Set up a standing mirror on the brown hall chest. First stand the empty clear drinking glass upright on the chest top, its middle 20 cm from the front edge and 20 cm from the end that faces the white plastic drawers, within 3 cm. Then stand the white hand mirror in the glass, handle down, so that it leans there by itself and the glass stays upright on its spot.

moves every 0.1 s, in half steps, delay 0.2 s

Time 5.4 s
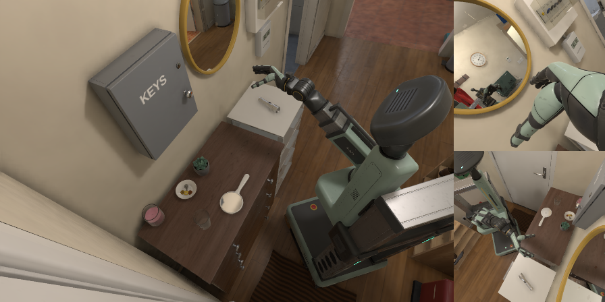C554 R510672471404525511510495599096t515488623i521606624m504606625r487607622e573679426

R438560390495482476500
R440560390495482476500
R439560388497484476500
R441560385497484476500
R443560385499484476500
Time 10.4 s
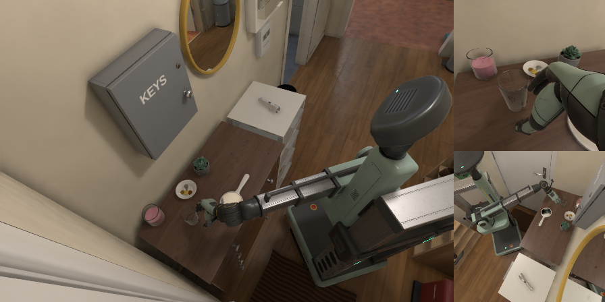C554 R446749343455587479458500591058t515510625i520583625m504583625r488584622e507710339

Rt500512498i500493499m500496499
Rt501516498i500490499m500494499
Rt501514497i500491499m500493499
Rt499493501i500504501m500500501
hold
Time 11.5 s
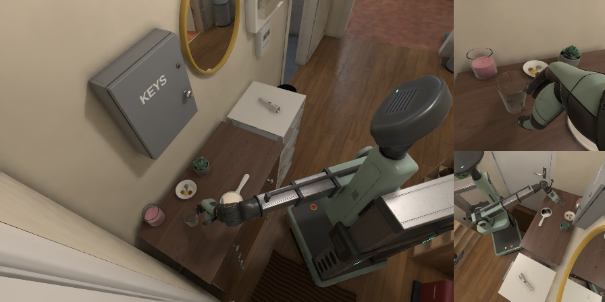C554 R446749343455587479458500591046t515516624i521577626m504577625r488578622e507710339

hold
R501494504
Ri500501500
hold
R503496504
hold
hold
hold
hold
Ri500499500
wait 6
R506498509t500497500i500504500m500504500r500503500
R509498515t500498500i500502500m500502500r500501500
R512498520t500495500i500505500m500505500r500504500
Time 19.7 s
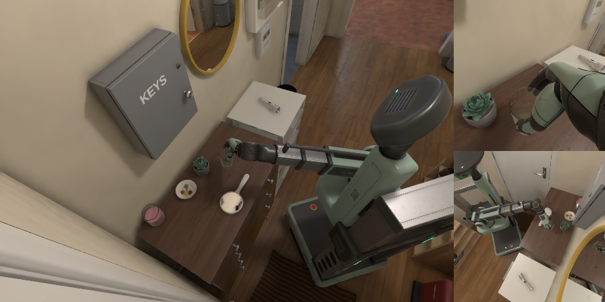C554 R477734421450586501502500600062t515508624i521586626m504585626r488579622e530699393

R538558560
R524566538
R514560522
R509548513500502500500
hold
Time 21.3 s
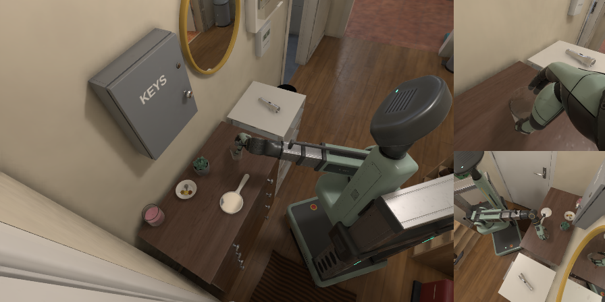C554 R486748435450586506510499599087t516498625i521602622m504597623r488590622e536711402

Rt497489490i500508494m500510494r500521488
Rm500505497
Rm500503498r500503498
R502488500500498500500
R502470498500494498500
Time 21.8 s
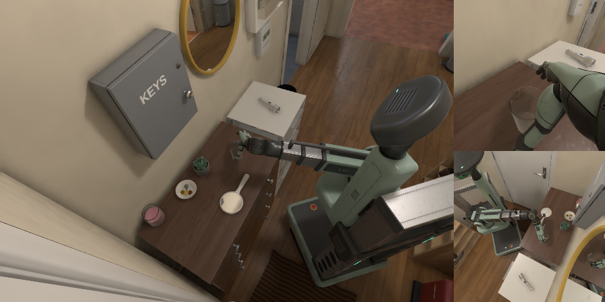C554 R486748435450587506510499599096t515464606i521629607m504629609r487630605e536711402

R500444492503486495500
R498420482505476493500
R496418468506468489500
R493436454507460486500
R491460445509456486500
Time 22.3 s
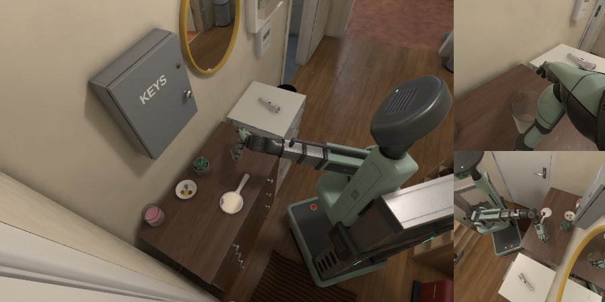C554 R485740434452588503502498600096t515464606i521630607m504630608r487631605e537703401

R490482441509452486500
R492492436509452484500
R492498436509452484500
R491500434511452484500
R491500434509452484500
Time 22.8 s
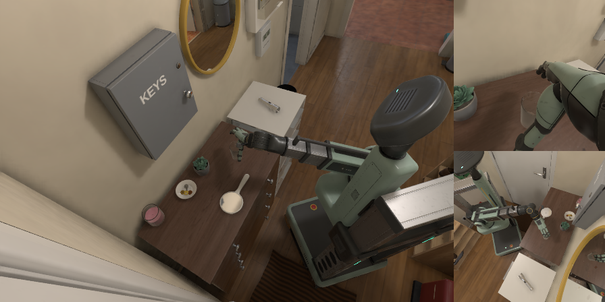C554 R484734422461592496473493596096t515464606i521630607m504630608r487631605e538698396

R490504431509450484500m500499500
R489512425509450484500
R487524415509452484500t500501501r500498502
R485538405509452484500t500504503i500497502m500499501
R485552395509454484500t500503503i500497503m500498503r500497502
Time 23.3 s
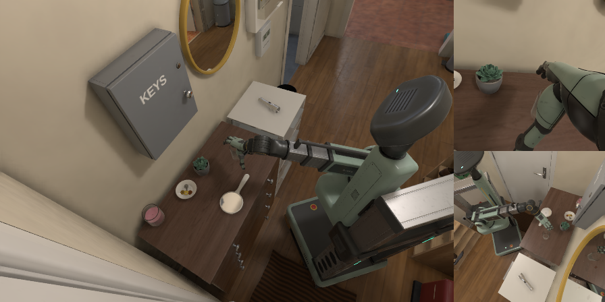C554 R482736409474596492444491582096t515464606i521630607m504629608r487631605e538698391

R484566389509454484500t500501501i500499501m499500500r500498502
R485574385507458486500t500504503i500498501m500499500r500497503
R485578385507460486500t500501501i500498502m500497502
R486578387506462489500t500503503i500496503m500496504r500497502
R487574392506464489500i500497503m500496504
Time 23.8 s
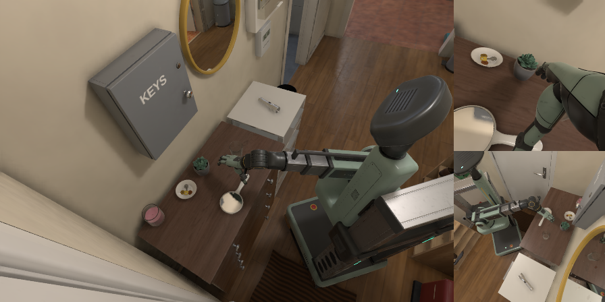C554 R479747388486599493421494561096t515468610i521626609m504628610r488627609e534706378

R490566408504468489500t500501500i500499500m500501499r500498502
R492550428504474491500t500504502i500498501m500500499
R494534450t500500501m500498502r500499501
R497518472502490498500t500499500i500501500m500499501
R500508488t500503502i500498501m500498501
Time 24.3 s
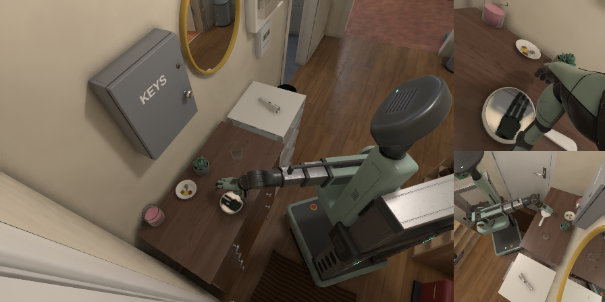C554 R477760370495600495410498543096t515471612i521623612m504625612r488624611e531714368

Rt500499500i500501500m500499501
Rt500499500m500500501
Rt500503502i500498501m500498501
Rt500500499i501500500m500499500
R500500502t500504502i500498502m500498501r500499501
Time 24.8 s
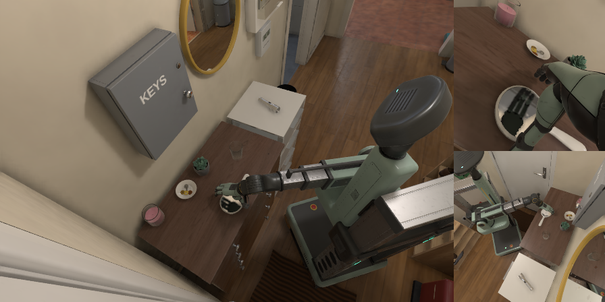C554 R477762367496600496408498540096t515471613i521623613m504623614r488623611e531715366

R500504502t500500499
R500510500t500503501i500498500r500499501
R500512500t500510505i500495502m500497501
R500514500498498500500t500517508i500492504m500495502
R500514500i500493503m500496501
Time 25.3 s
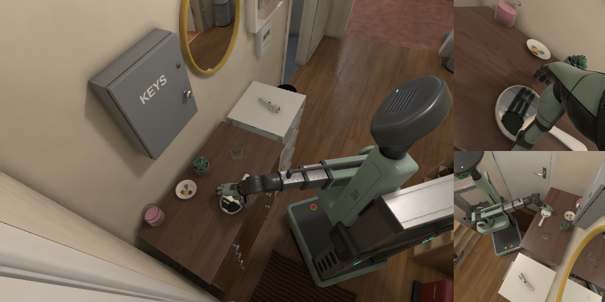C554 R477763367496600495408498540096t515474614i521620614m504621615r488622612e530717366

R502514500t500510503i500495502m500497501
R502514502t500486493i500506497m500504499
R502514502t500482492i500508497m500505499
R500514502
R500514502i500503499
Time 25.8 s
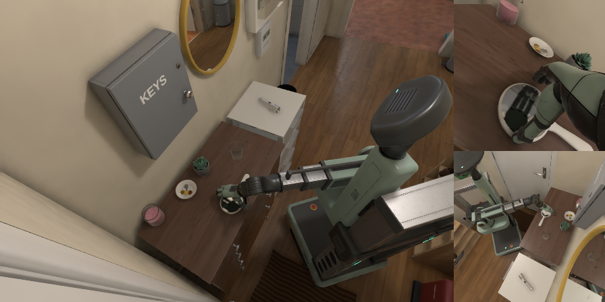C554 R477766366496600495408498539096t515483619i521616616m504619617r488622612e530719367

R500514502
R502514502
R503514504
R503514504
R500514502
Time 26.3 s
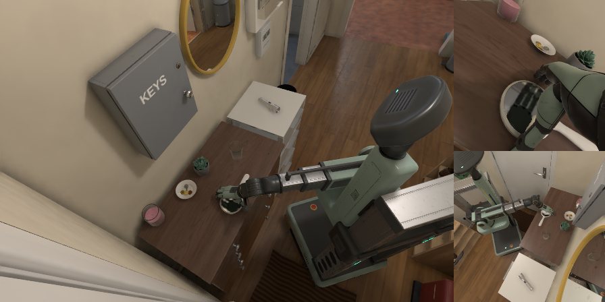C554 R477769366496600495408498539096t515473614i521621615m504621616r488622612e531722367

R500514502
R500498502
hold
hold
hold
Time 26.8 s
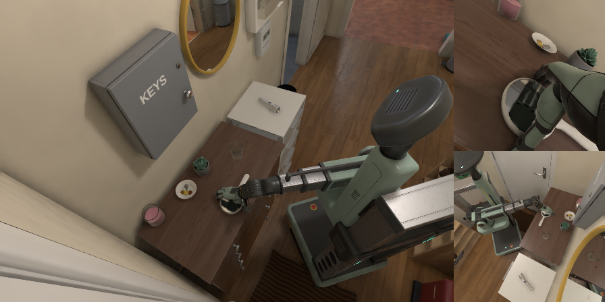C554 R477771366495600495408498540096t515472614i521621615m504622615r488622612e531723366

Rt500501500
hold
Rt500501501i500499501m500499501r500498501
R500494502t500503502i500496503m500496503r500495503
R502490502t500505504i500495504m500495504r500494504
R502490502t500504503i500494504m500494504r500495503
R502492502i500494504m500494504r500495503
Rt500502501i500493504m500494504r500495503
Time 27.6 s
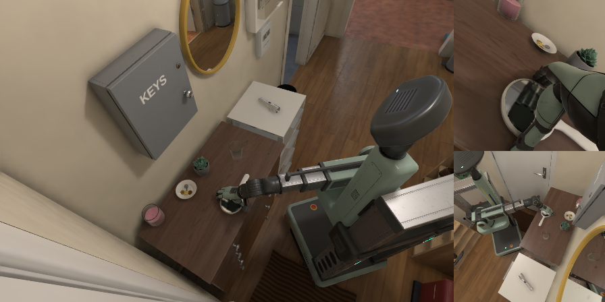C554 R477770366496600495408498540096t515476617i521617618m504619619r488617616e530722366

Rt500502501i500493504m500494504
Rt500503501i500493503m500492503r500496503
Rt500503501i500498500m500491503r500496503
Rt500503502m500491503r500495502
Rt501500500r500494501
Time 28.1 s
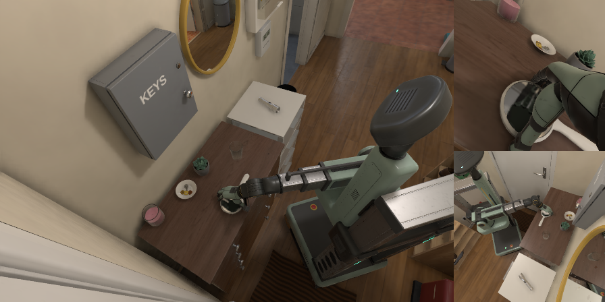C554 R477769366495600495408498539096t515480619i521607623m504614623r488610620e531721366

Ri500502499m500491502r500494500
Rt500500499i500503499r500495500
Rr499500500
Rt499500500
Rr500501500
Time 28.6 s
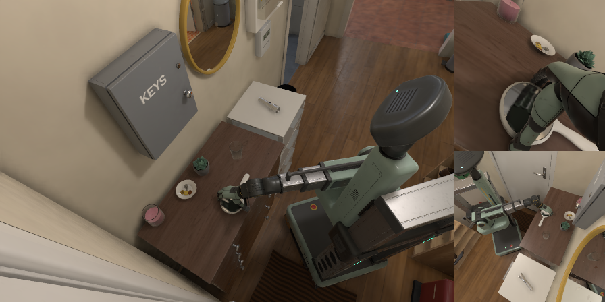C554 R477769366495600495408497539096t516480618i521611621m504611623r487604621e531721366

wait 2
Rt500502501i500499501m500498501r500501500
Rt500510503i500494502m500495501
Rt500519505i500489503m500492501r500499501
Rt500522505i500488503m500490502r500496501
Ri499488503m500490502r501494502
Ri499487504m500490502
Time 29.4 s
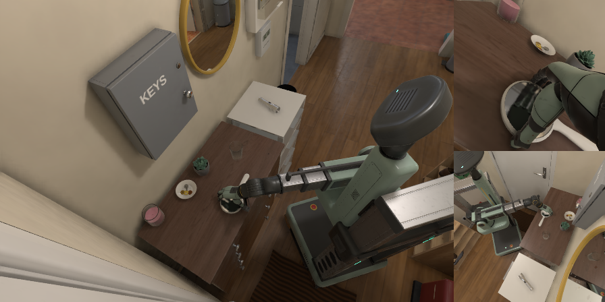C554 R477769366495600495408497539096t516486621i522608622m504610623r487606621e531721366

hold
Rt499519503r501495501
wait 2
R501482504496502499500
R501460506494502501500t498518503
R498426511487504509500
R498396519481504516500
R497374527474506521500
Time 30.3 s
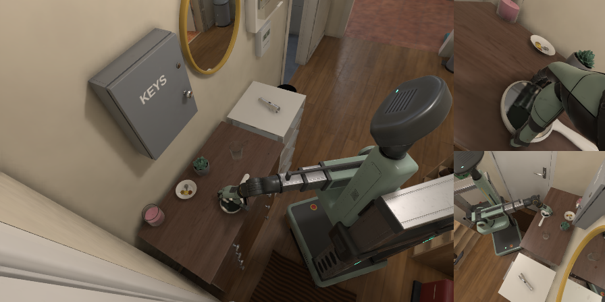C554 R477766367495600493408498540096t516486621i521608623m504610624r487606621e531718367

R497364535467506527500
R498360541463508530500
R501360547461508530500
R504360550461510530500t497518503r501494501
R507364558461510532500
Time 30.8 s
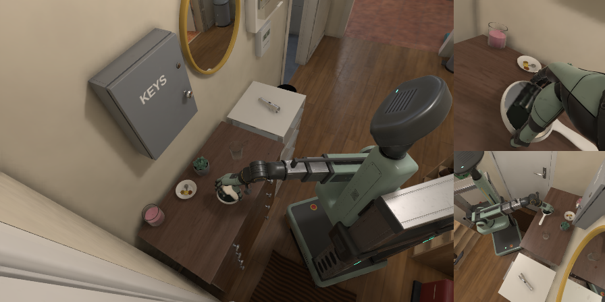C554 R475743371480595475411493545096t516486621i521608623m504610624r487606621e537703378

R510370563459510532500
R512378569459508532500
R513390577459508532500
R514400583459508532500
R516412591460510534500
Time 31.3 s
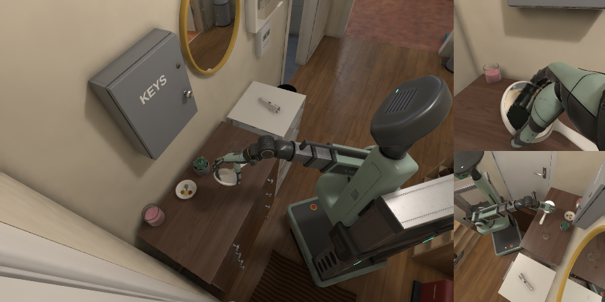C554 R476718381460579454416488552096t515486621i521608623m504609624r487606621e544692393

R517424597459510532500
R516438603459510532500
R517450607459510532500
R518464613460510534500
R519474617460510534500
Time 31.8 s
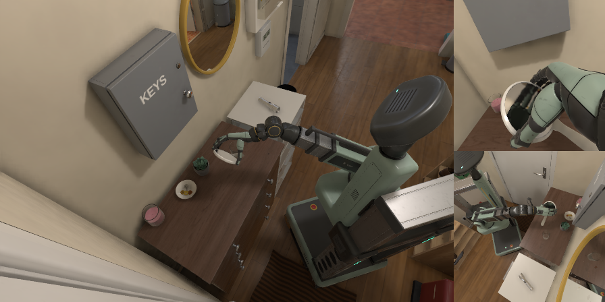C554 R477702397443555439422486561096t515486621i521608623m504609624r487606621e552691410

R519484619459510532500
R519490619459510532500
R521496616461510530500
R521500608463510530500t499517503m501491502
R520502590470508524500
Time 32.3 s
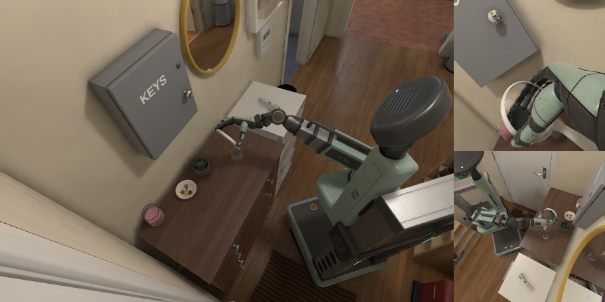C554 R480697418431524432428487569096t515486621i521608623m504609624r487606621e557701426

R515502568477506519500
R510502543486504511500
hold
hold
hold
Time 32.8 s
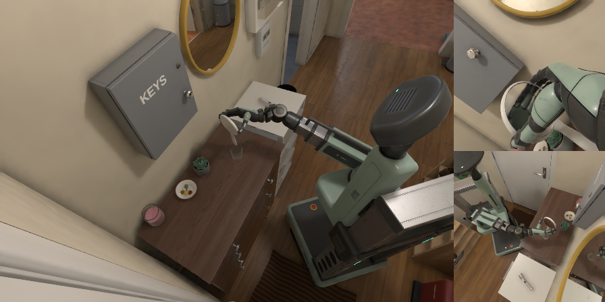C554 R482696433426503433433489573096t515486621i521608623m504609624r487606621e559708435

hold
R500516500498502500500
R498536500
R498562498496502501500
R495580497496502501500
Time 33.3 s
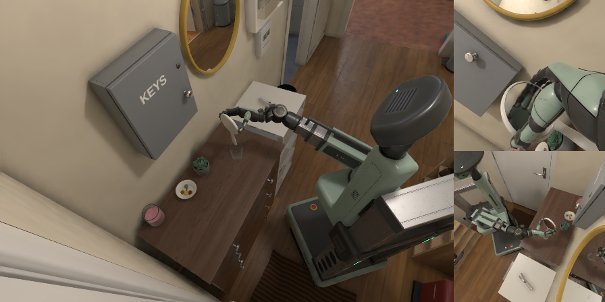C554 R482698433425502434434490574096t515486621i521607623m504609624r487606621e559710434

R495590497t500517503i498487503r502493502
R495590497
R497578496
R498562498500500500500
R500540500i499488503m500492501r501495501
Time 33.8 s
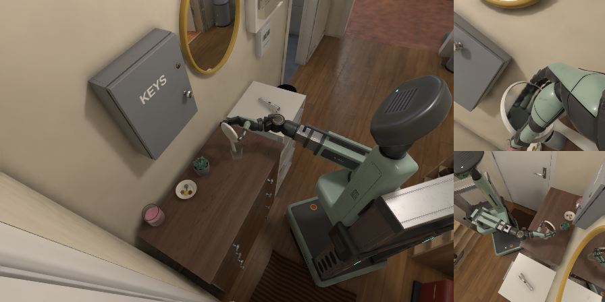C554 R481713432425500434434491575096t515485621i521607623m504609624r487605622e559720433

hold
hold
hold
hold
R498502498
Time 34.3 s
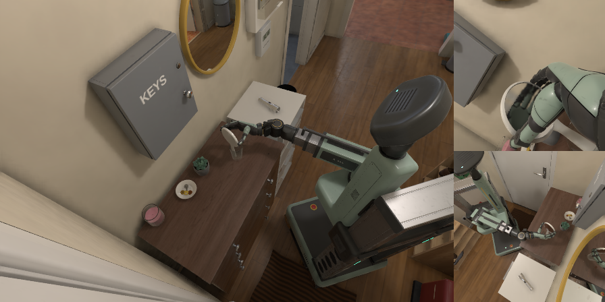C554 R481720432425500434434491575096t515485621i521607623m504609624r487605622e559727433

R495506497502500500500
R493510495
R493510497
R496512499502500500500
R498512500
R500512500
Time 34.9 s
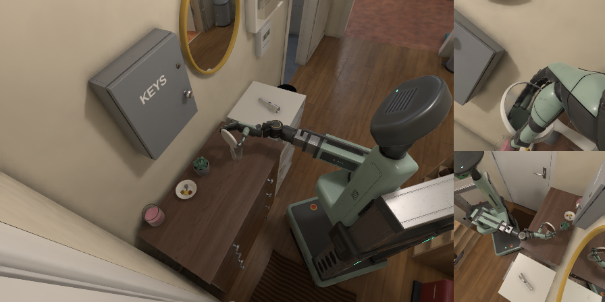C554 R479721431425501434434490575096t515485621i521607623m504609624r487605622e557728432

R502512502
R502508502
hold
Rt497516503r501494501
hold
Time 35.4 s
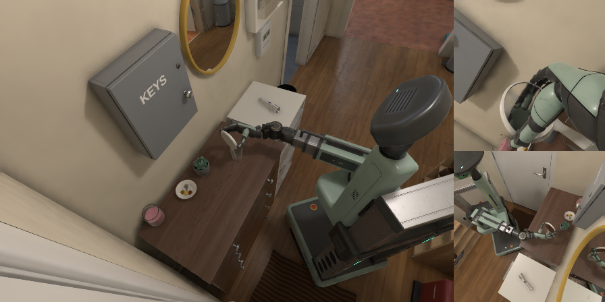C554 R479724431425501434434490575096t517485621i521607623m504609624r488605622e557730432

hold
R500498502
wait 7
Rt496514502i498489502m501493501
Rt496510502i498492502m501495501r501495501
Rt497506502i499495502m500497501r501497501
Rt499502501i500498501m500499501r500499500
Rt501500500i500501500m500501500r500501500
Ri500501499m500501499
Rt500500499i500501499m500501499r500502500
Rt499499499i500501499m500501499
Rt499497498i500503498m500503498r500503499
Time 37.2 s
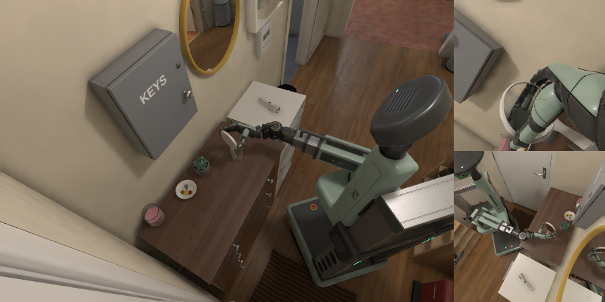C554 R479724431425501434434490575096t517483620i522609622m504610624r488607621e557730432

hold
Rt500499499m500503498r500503498
Ri500502499r500506496
Rt500498499i499504498m500503498r500507496
Rt498496498i499505497m500504497r500508495
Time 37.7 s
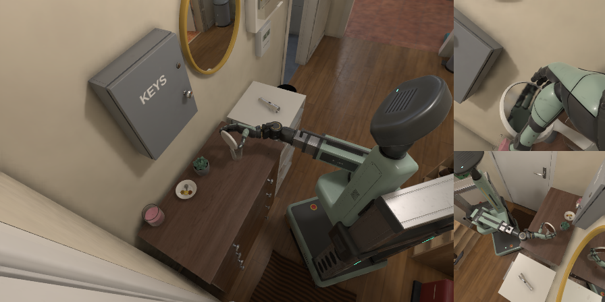C554 R479724431425501434434490575096t516480618i522612620m504614621r487611619e557730432

hold
Ri500503499r500502498
R505498505t501498499i500502499m500502499r500501499
R515500513t499495497i500505497m500505497r500504497
R527500523t501498499i500501499m500502499r500502499
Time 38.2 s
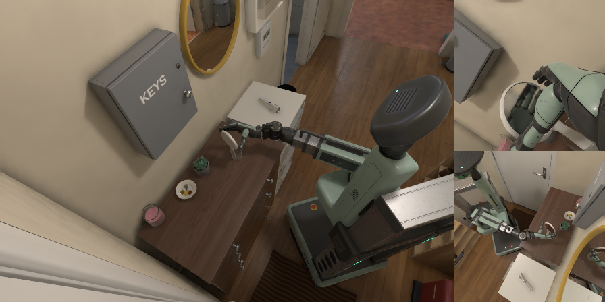C554 R479724431425501434434490575096t514476617i521618617m504618618r487619614e557730432

R539498535t500496497i500504497m500504497r500504497
R549494543t501499499i500501499m500501499r500501499
R561488553t500495496i500505496m500504496r500504497
R569484560t500498499i500502499m500501499r500502499
R574482563t500496496i500504496m500504496r500504496
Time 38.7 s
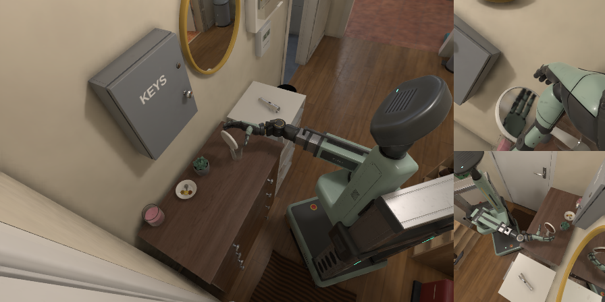C554 R486723437425501434434490575096t515471613i521622614m504623615r487623611e563729437

R571482561t500498498i500502498m500502498r500502498
R561484553t500496496i500505496m500505496r500505496
R547486542t500496496i500504496m500505496r500504496
Ri500503497
R515494513
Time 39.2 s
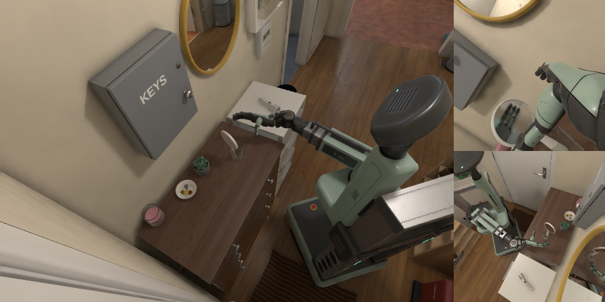C554 R498720448425501434434490575096t515465608i521628609m504629609r487629606e573727444

hold
hold
hold
hold
hold
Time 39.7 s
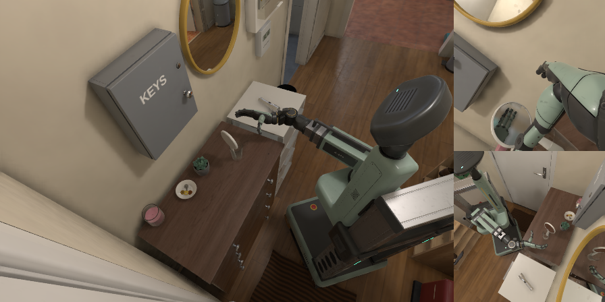C554 R500720449425501434434490575096t515463606i521629607m504631608r487630604e575727445

hold
hold
hold
hold
hold
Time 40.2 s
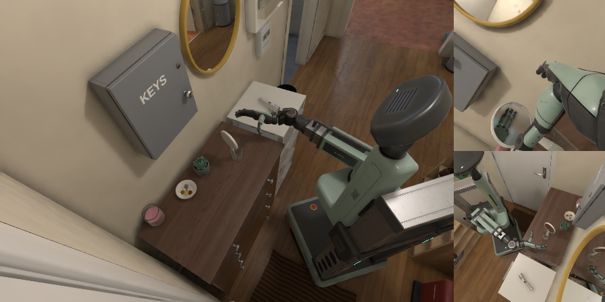C554 R500720449425501434434490575096t515463606i521629607m504631608r487630604e575727445

done
